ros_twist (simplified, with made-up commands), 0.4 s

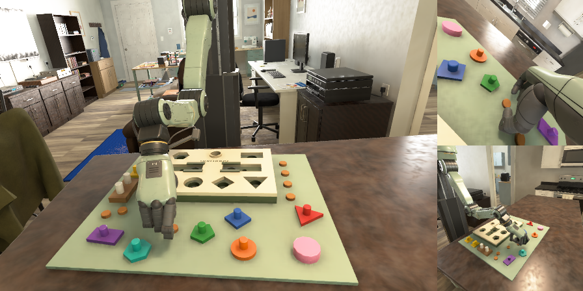R 781 20 24, 2 0 -100, 97 22 2, 24, tips 22 26 129, 22 87 131, 8 52 89, -13 48 79. Base. Camera 1224 211 426, -90 -14 -41, -12 99 -7

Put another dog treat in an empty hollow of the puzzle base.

twist: {linear: {x: 0.002, y: -0.002, z: -0.012}, angular: {x: 0.02, y: 0.00, z: -0.02}}
gripper: {position: 0.022}
thumb: {thumb_x: 0.000, thumb_y: 0.005, thumb_z: 0.000}
index: {index_x: -0.001, index_y: -0.006, index_z: 0.000}
middle: {middle_x: 0.000, middle_y: 0.000, middle_z: 0.000}
ring: {ring_x: 0.000, ring_y: 0.000, ring_z: 0.000}
cmd_vel: {linear: {x: 0.000, y: 0.000}, angular: {z: 0.000}}
